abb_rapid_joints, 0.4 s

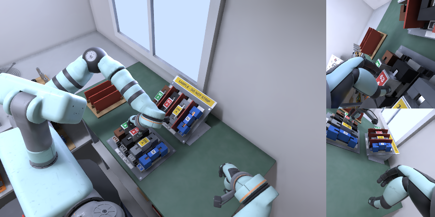R joints 73 114 -54 111 -68 67 128, 459 -366 152, 0 0 -100, 67 74 0, 37, tips 12 14 104, 18 64 105, 3 65 105. L joints 131 26 -101 97 -102 129 -55, 394 27 75, -21 1 -98, -2 -100 -1, 23, tips 12 -21 104, 17 -57 105, 4 -57 106. Torso joints 155. Base. Camera 145 -424 803, 44 49 -76, 74 -67 0
T_ROB_R: MoveAbsJ [73.3,114.0,-53.5,111.2,-67.7,66.9,128.3], vmax, fine, tool0;
T_ROB_R: g_MoveTo 37.1;
T_ROB_R: Set_thumb [12.4,14.5,104.3];
T_ROB_R: Set_index [18.0,63.9,105.1];
T_ROB_R: Set_middle [3.1,64.6,105.0];
T_ROB_L: MoveAbsJ [130.6,26.2,-100.8,97.4,-101.9,128.6,-54.6], vmax, fine, tool0;
T_ROB_L: g_MoveTo 23.1;
T_ROB_L: Set_thumb [12.4,-21.1,104.2];
T_ROB_L: Set_index [16.5,-56.7,105.1];
T_ROB_L: Set_middle [3.5,-56.9,105.5];
Set_torso [155.2];
Set_base [0.0,0.0,0.0];

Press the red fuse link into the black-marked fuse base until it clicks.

T_ROB_R: g_MoveTo 37.0;
T_ROB_R: Set_thumb [12.5,14.1,104.3];
T_ROB_R: Set_index [18.0,63.8,105.1];
T_ROB_R: Set_middle [3.1,64.6,105.2];
T_ROB_L: MoveAbsJ [129.5,25.7,-100.5,99.2,-103.1,127.1,-50.4], vmax, fine, tool0;
T_ROB_L: g_MoveTo 8.6;
T_ROB_L: Set_thumb [15.0,-47.0,94.5];
T_ROB_L: Set_index [17.1,-40.6,99.8];
T_ROB_L: Set_middle [4.0,-46.1,101.5];
Set_base [0.2,0.0,0.0];
